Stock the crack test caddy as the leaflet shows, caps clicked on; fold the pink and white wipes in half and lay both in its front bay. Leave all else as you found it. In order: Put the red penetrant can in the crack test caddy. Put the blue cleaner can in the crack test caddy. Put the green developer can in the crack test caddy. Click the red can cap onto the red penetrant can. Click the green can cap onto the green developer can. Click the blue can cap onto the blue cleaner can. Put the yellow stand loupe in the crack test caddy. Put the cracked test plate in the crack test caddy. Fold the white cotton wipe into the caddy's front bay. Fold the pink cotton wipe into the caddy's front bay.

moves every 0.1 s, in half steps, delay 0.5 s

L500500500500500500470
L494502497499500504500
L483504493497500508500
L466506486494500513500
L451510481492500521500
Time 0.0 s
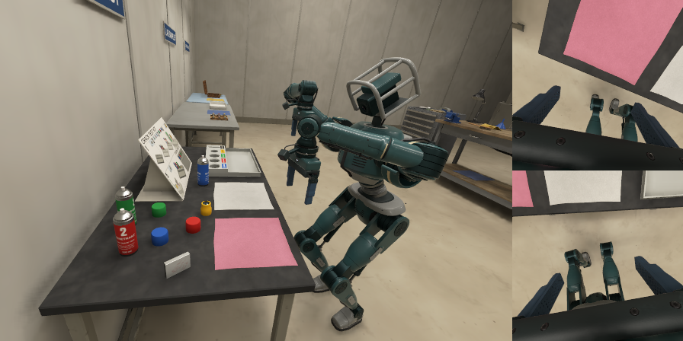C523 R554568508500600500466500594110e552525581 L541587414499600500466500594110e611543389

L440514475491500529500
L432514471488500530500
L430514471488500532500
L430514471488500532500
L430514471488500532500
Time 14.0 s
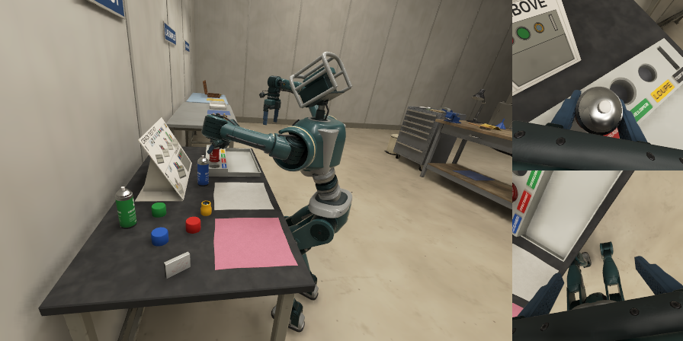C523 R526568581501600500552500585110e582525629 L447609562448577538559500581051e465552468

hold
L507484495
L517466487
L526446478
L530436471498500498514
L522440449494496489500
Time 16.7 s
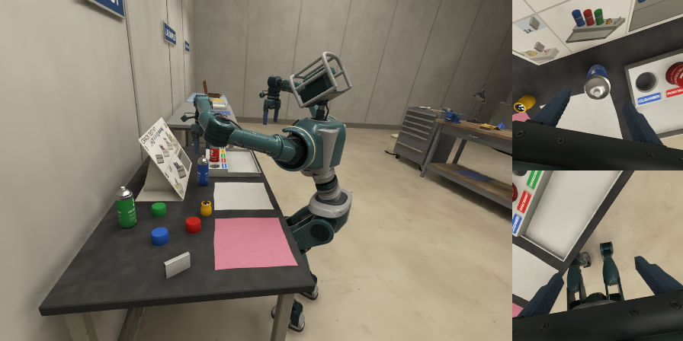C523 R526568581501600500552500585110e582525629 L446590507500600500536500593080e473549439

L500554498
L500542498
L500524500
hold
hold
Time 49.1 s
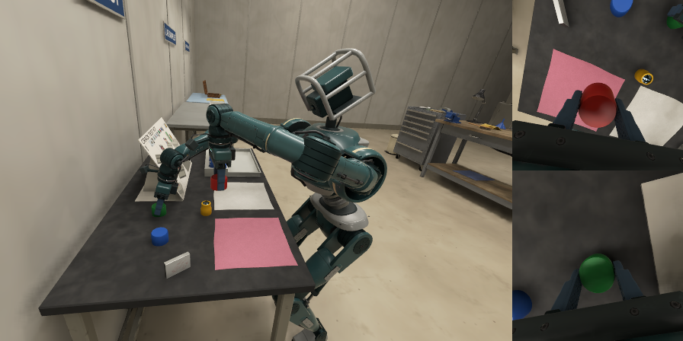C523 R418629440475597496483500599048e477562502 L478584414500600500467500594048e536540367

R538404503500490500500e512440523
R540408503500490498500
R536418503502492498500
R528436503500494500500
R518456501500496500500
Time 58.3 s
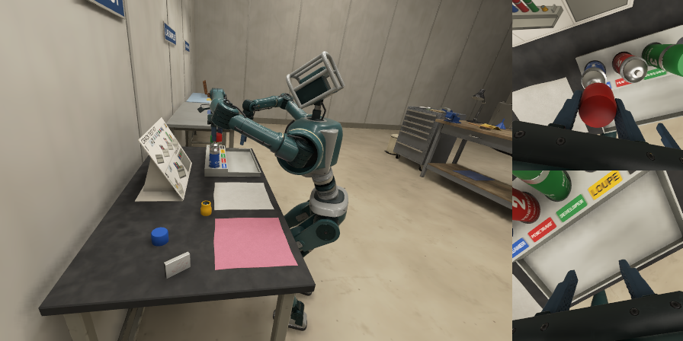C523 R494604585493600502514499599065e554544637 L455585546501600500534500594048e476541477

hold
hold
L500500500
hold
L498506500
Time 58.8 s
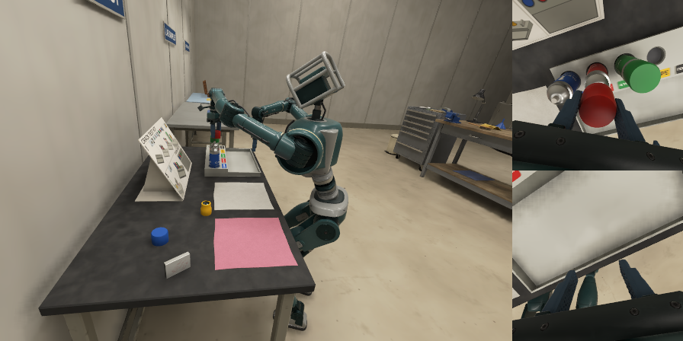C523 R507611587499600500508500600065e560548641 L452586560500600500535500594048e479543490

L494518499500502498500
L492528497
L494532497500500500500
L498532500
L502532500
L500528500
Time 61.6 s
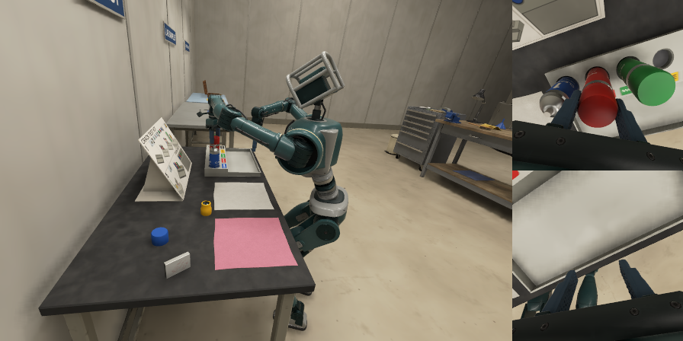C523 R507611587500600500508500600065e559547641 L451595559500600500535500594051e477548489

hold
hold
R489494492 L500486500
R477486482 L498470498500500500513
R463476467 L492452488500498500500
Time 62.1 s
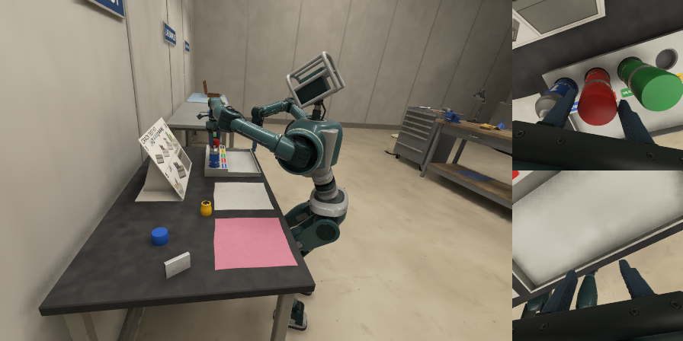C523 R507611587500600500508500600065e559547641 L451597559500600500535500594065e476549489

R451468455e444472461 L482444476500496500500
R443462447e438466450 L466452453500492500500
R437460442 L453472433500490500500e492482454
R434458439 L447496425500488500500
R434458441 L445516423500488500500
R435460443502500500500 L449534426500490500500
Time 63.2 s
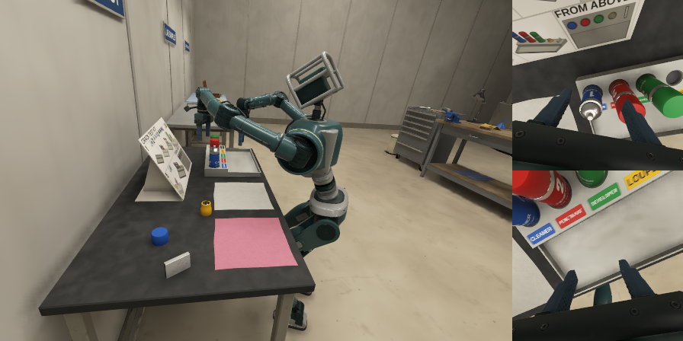C523 R483596567500600500508500600065e534537619 L436587539500600500525500597078e474545474

R486492487 L490512488
R494498497 L496504497
hold
hold
hold
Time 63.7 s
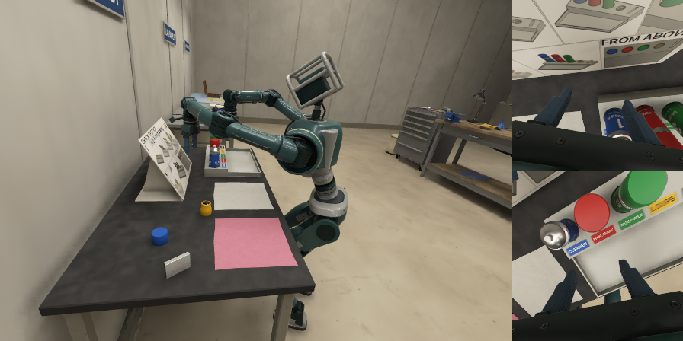C523 R469587554501600501508499600065e524534604 L426597525501600500517500598078e472550465

hold
B500501504
B500505514
B501511528
B501516543
B501520554
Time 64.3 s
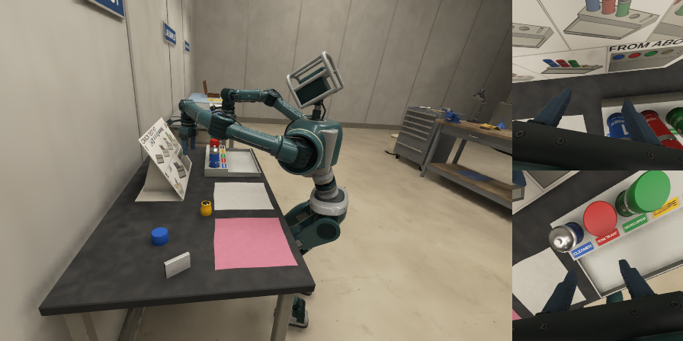C523 R468586553500600500508500600065e524534603 L425598524500600500517500599078e471550465

B501524564
B501526569
R500500498 B501527573
B500526571
B500524568
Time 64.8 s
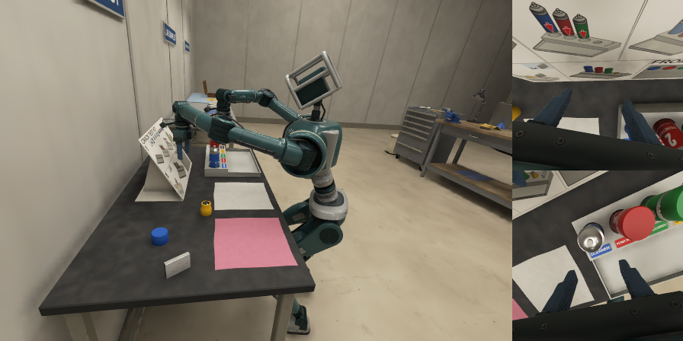C523 R461586534500600500496500600065e511534590 L423598499500600500505500600078e476550447

B501522560
B501518550
B501514538
B500508524
hold
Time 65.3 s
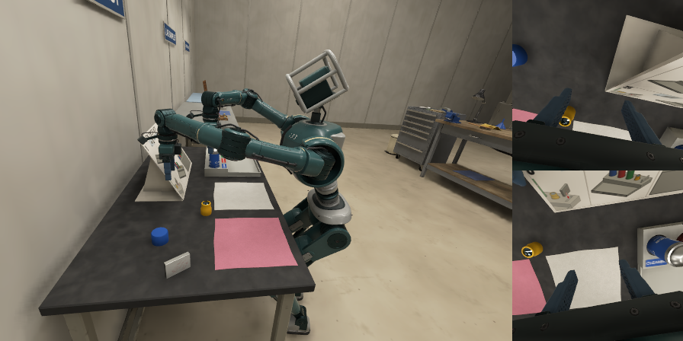C523 R456586489500600501470499595065e489534556 L427598445500600500478500598078e492550409

hold
hold
hold
hold
hold
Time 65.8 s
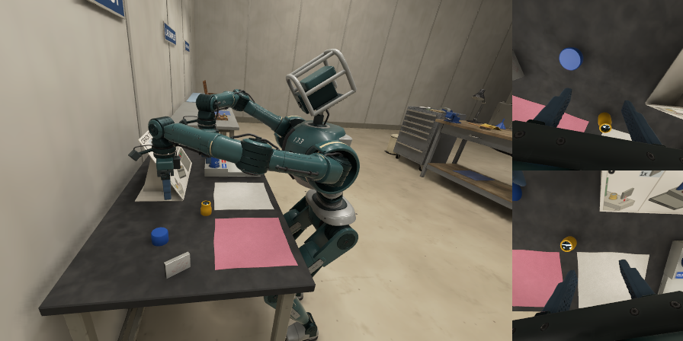C523 R457586468500600501458499591065e482534539 L435598421500600500466500594078e504550393

L500502498
L500510488500498500500
L499520473500496500500
L498534455500494500500
L499546441500492500500
L498552435500492500500
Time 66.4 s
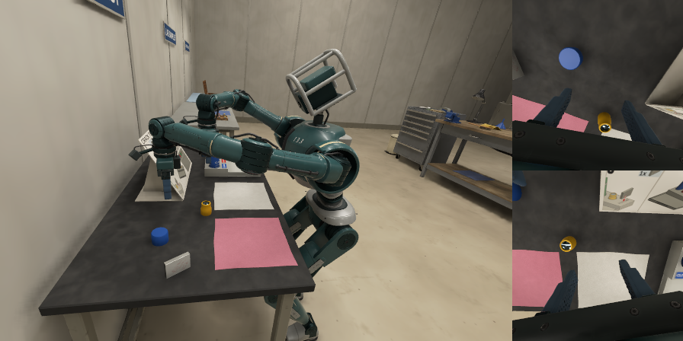C523 R457586469500600500458500591065e482534539 L434598422500600500467500594078e503550393

L497550438500492500500
L496540453500492502500
L500528465
L499512482
hold
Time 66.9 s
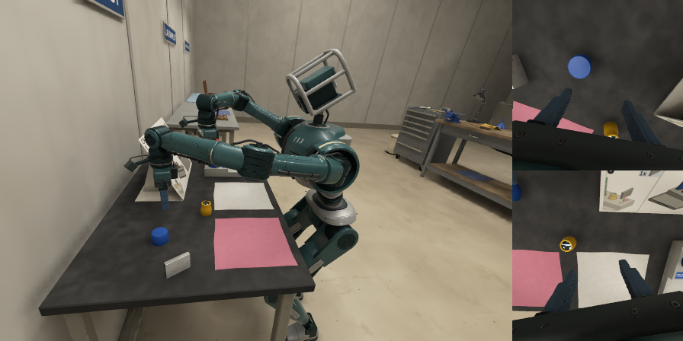C523 R457586469500600500458500591065e482534539 L434607411500600500462500592078e505556387

L500500500
hold
L500502500
L500512502500498500500
L497524504
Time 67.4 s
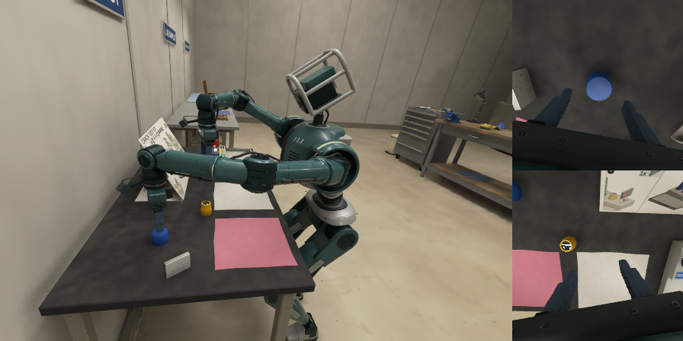C523 R457586469500600500458500591065e482534539 L433614401500600500458500591078e507559385

L497538504
L498546502498500500500
L500550500
L498546500500500500500
L500540500
L500530500
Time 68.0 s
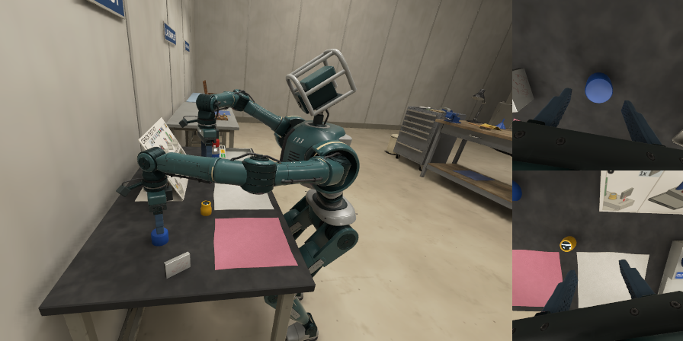C523 R457586469500600500458500591065e482534539 L433618402500600500457500590078e506561385

L502516500
L500504500
hold
L500500502500500500493
hold
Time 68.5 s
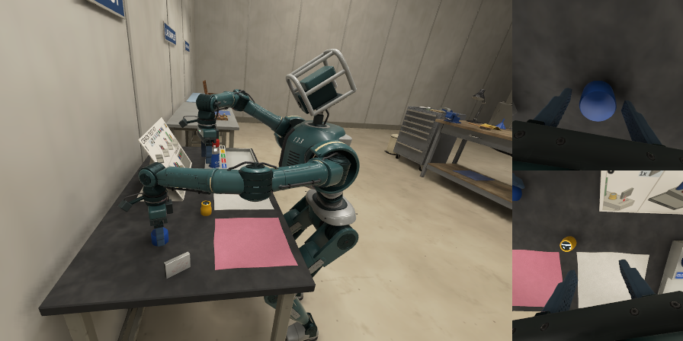C523 R457586469500600500458500591065e482534539 L433630402500600500457500590078e505567385

L500500500500500500493
L500500500500500500493
L500500500500500500493
L500500500500500500493
L500500500500500500493
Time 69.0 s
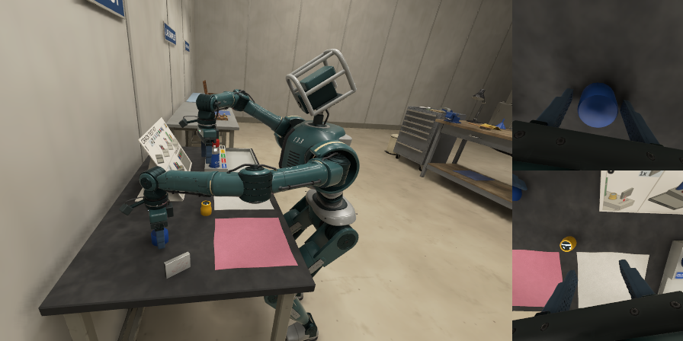C523 R457586469500600500458500591065e482534539 L433631402500600500457500590071e505567385

L500500500500500500493
L500500500500500500493
hold
L500500500500500500493
hold
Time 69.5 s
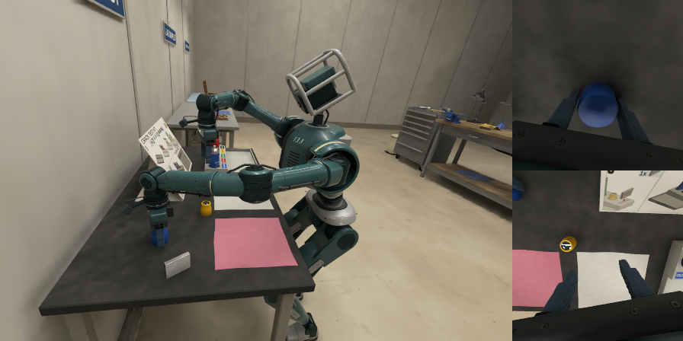C523 R457586469500600500458500591065e482534539 L433631402500600500457500590053e505567385

L500500500500500500493
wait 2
L504482501
L512464500500504500500
L532444502500510500500
R500502498 L554434504500514500500
R502510490 L572428505502518500500e551456446
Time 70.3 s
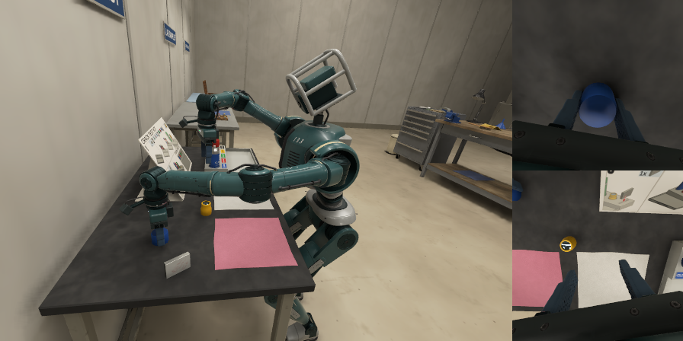C523 R457586469500600500458500591065e482534539 L433631402500600500457501590048e505567385

R504520480 L582430507502522498500e558458448
R506536465 L586430508500524498500
R509550453 L586432508500524498500
R510560443 L586432508501522496500
R512564437 L586432508500522498500
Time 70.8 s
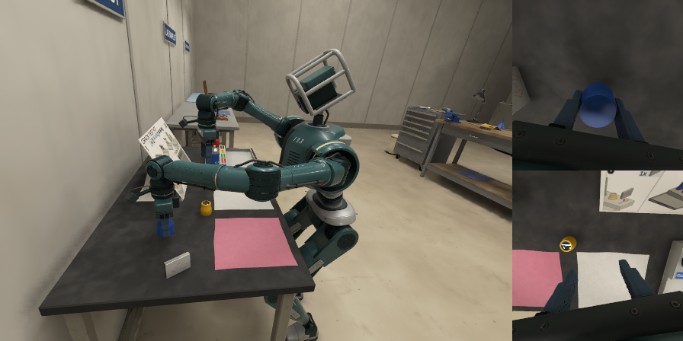C523 R457587468500600500458500591065e482535539 L441619403499600499465500594048e514558375

R511560439498498500500 L584436507500522498500
R510554447 L578440506500522498500
R507542461 L560452505500516498500
R505528472 L540468505500510498500e524486492
R501514486 L520484504500506498500
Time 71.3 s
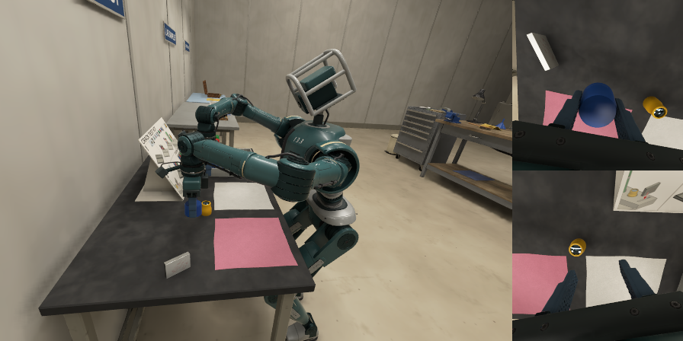C523 R459599457500600501458499591065e480542526 L464600405499600500485500599048e530551364

hold
hold
hold
R503516505
R504534509
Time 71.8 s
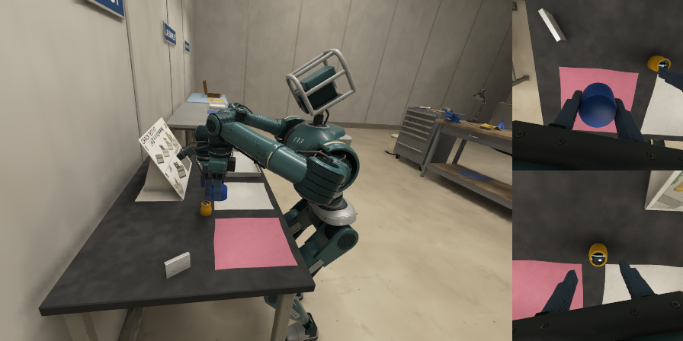C523 R461610445500600500458500591065e481548517 L480587406500600500500500600048e538548360

R502550509
R501556506500500502500
R502552502
R500540500e499512496
R500522500
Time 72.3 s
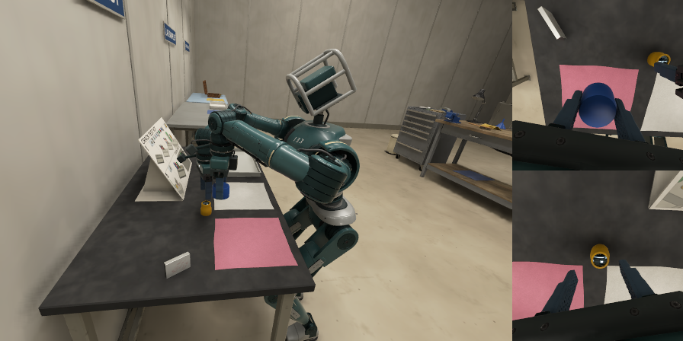C523 R462614446500600500458500591065e480549518 L481587406500600500501500600048e538548360

hold
R500502500
R500500500500500500460
R500500500500500500460
R500500500500500500460
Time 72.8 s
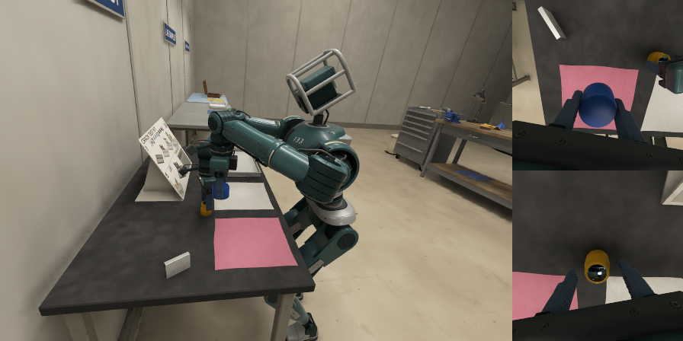C523 R462625447499600500458500591065e479553518 L481587406500600500501500600048e538548360

R500500500500500500460
R500500500500500500460
R500500500500500500463
hold
hold
hold
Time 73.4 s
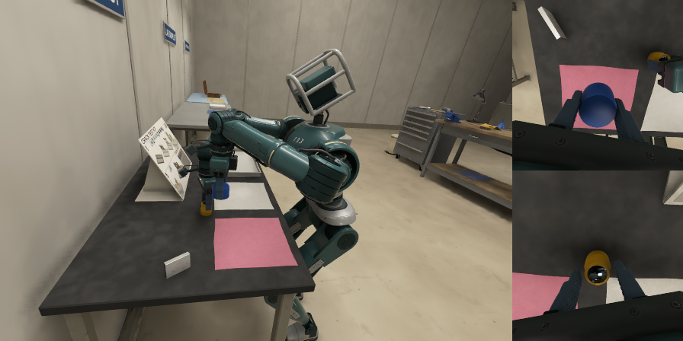C523 R462626447499600500458500591042e479554518 L481587406500600500501500600048e538548360

hold
R497482506500502500500
R492464513500504500500
R478450533500512500500
R466442555500520498500
R454440571500528498500
R449444578500530500500
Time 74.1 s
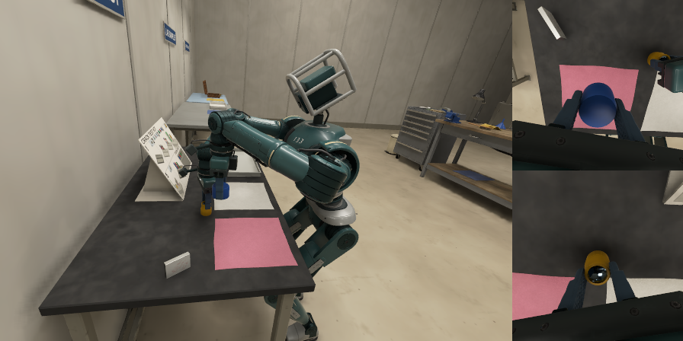C523 R462624447499600500458500591036e479553519 L481587406500600500501500600048e538548360

R446448582500530500500
R446450582500532500500
R446450582502532500500e509474552
R446450582502532500500e510476547
R446448582500530500500e508482544
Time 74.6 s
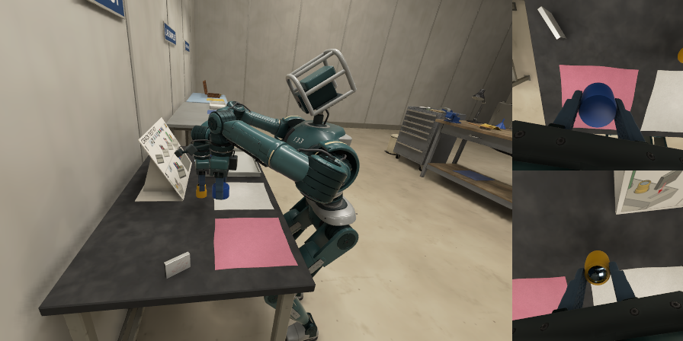C523 R452610462500600500477500597036e478545532 L481587406500600500501500600048e538548360

R444450581500530500500e509486538
R444450583500532500500e508488532
R446448582500532500500e507488526
R446450582500530500500e507490518
R446450582502530500500e506492509
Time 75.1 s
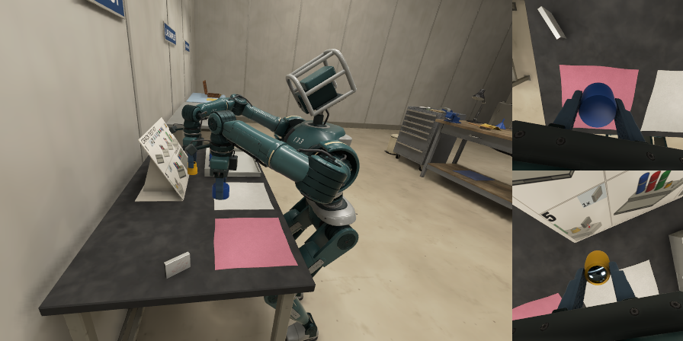C523 R438596485500600500506500600036e480540547 L481587406500600500501500600048e538548360

R449452580502530500500e504494501
R454456571500528500500e501494492
R464466554500520500500
R475476536502514500500
R487490518
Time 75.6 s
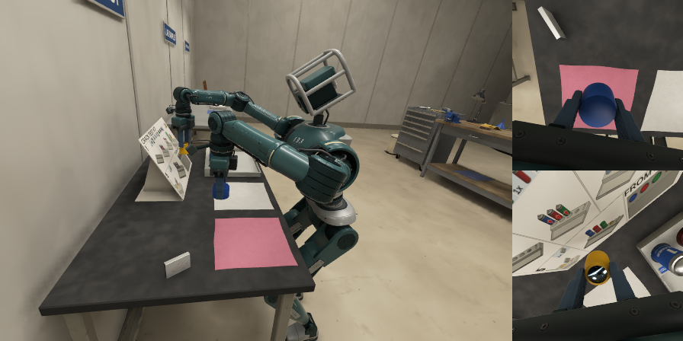C523 R423583507500600500535500594036e482537553 L481587406500600500501500600048e538548360

hold
R500500502
hold
hold
hold
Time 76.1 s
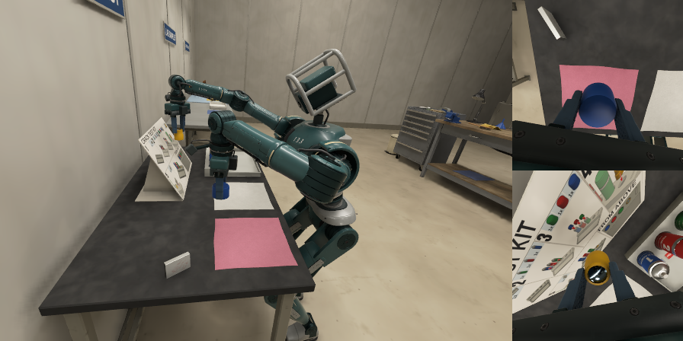C523 R415575520501600500550499586036e481536550 L481587406500600500501500600048e538548360

B499498496
B498493486
B496485472
B493478459
B491472449
B490470443
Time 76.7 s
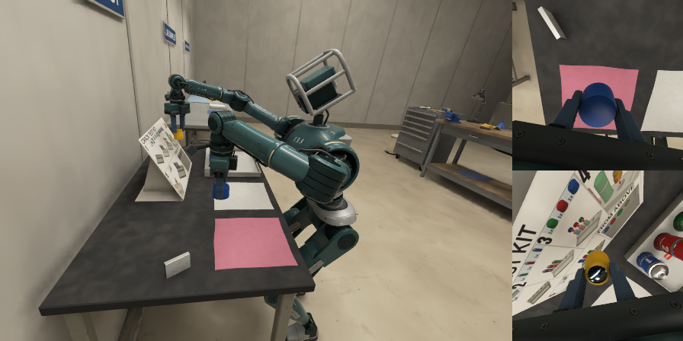C523 R415575521501600501551499586036e482536551 L480587406500600500501500600048e538548361

B489469441
B489470443
B491473449
L500500498 B493478459
L500500498502500500500 B495485471
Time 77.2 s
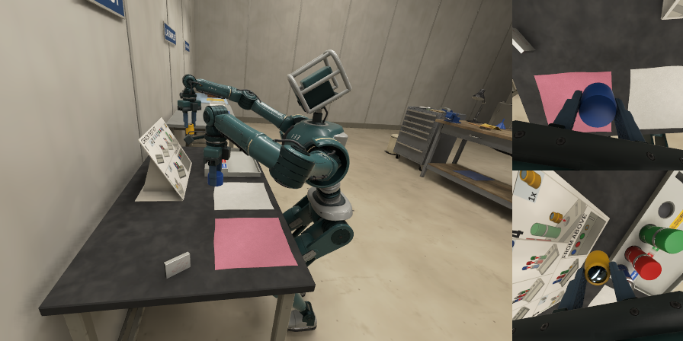C523 R425575558501600501564499577036e495536577 L471587435500600500517500599048e521548380

B498493486
hold
R499500496
hold
L500500500
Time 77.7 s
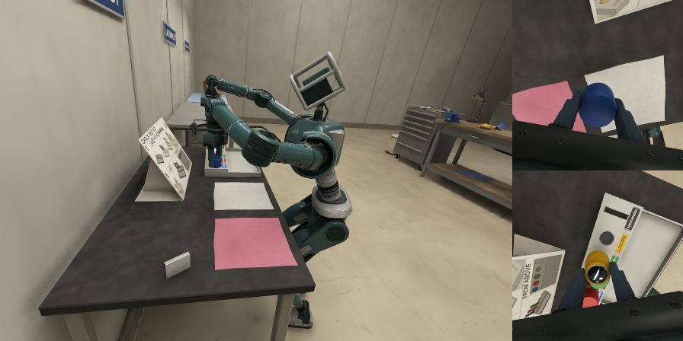C523 R442575597501600500576500565036e515536603 L467587467500600500534500594048e506548405

hold
hold
hold
L497500518
L493500537
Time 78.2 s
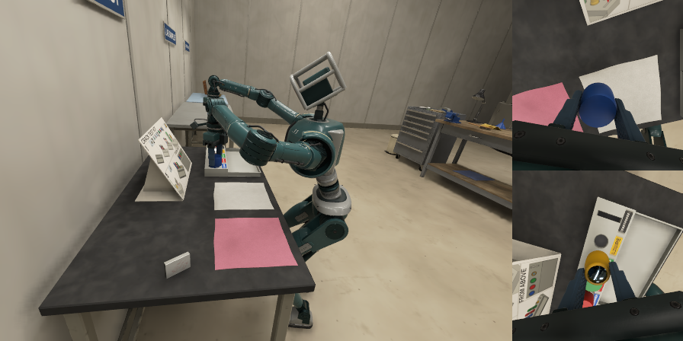C523 R443575597501600500576499565036e515536603 L467587467500600500534500594048e506548405

L489498561
L486498579
L483498592
L482498598e457478582
L482498600e461476589
L482498600
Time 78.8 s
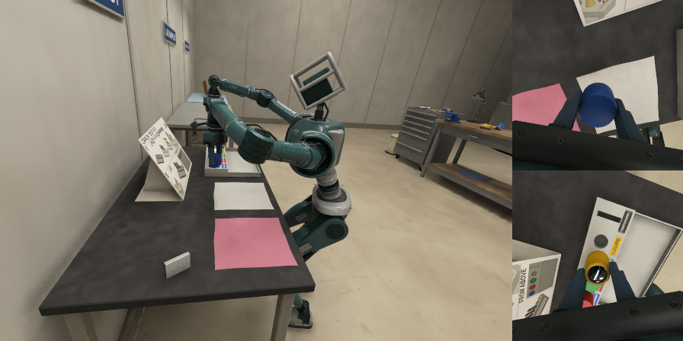C523 R443575597501600500576499565036e516536603 L466587473500600500534500594048e501547411

L481500602
L481500602
L481498602
L482498600500502502500
L483498594
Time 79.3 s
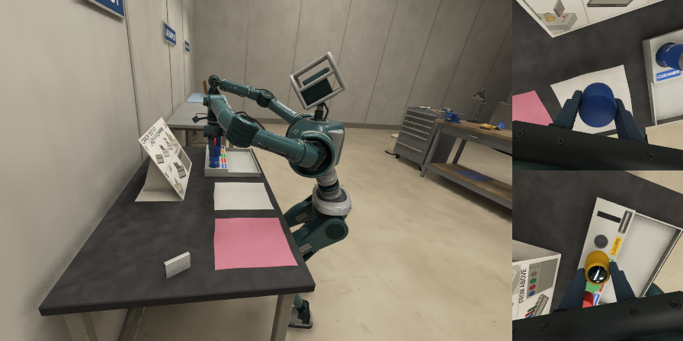C523 R443575597501600500576499565036e516536603 L461587498500600500534500594048e490542433

L485498585
L486498565
L490500545
L496500522
L499500506
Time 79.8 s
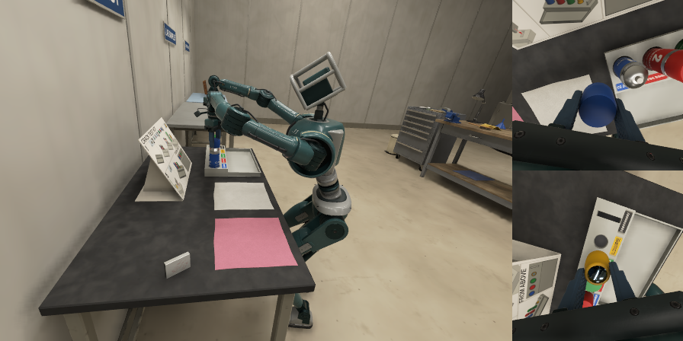C523 R443575597501600500576499565036e516536603 L456586526500600499535500594048e486542461

hold
hold
hold
hold
hold
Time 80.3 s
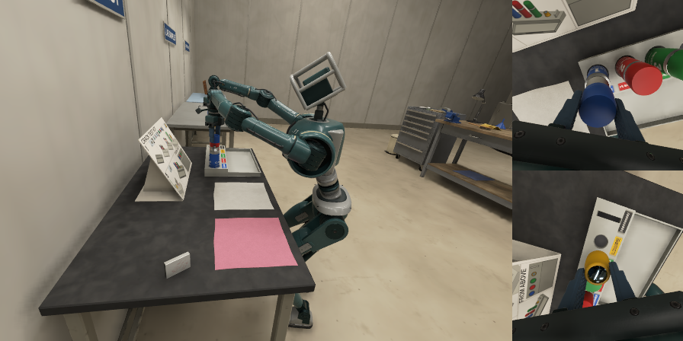C523 R443575597501600500576499565036e516536603 L454586539500600500535500594048e487543473

L500500498
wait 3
L500510500
L502524500
L502532500500500498500
L500532502e496510497
L500530500e496508497
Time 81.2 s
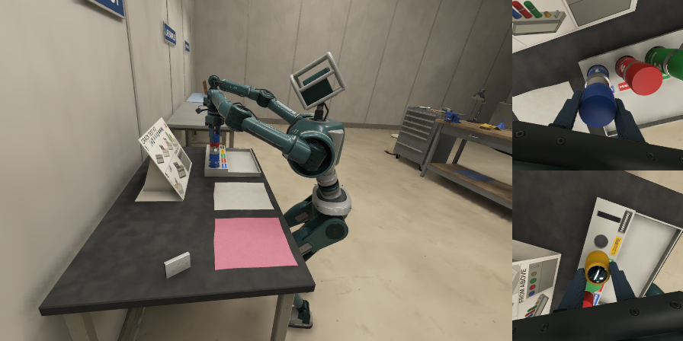C523 R443575597501600500576499565036e516536603 L454586539500600500535500594048e487543472

L500530500e497510495
L500526500
L500520500
L500516500
L500516500
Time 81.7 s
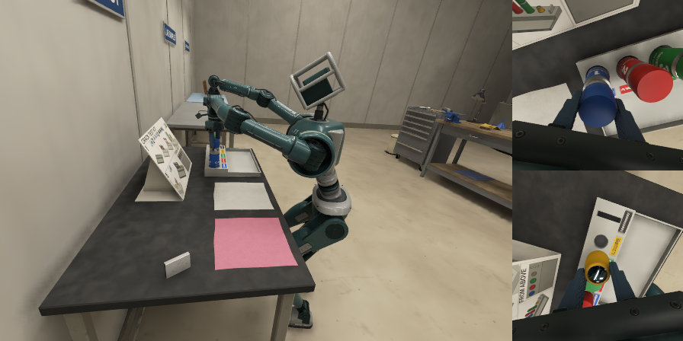C523 R443575597501600500576499565036e516536603 L454594539501600500535500594049e485545471

L502516500
L502514500
L502504500
L502492500
L502480500
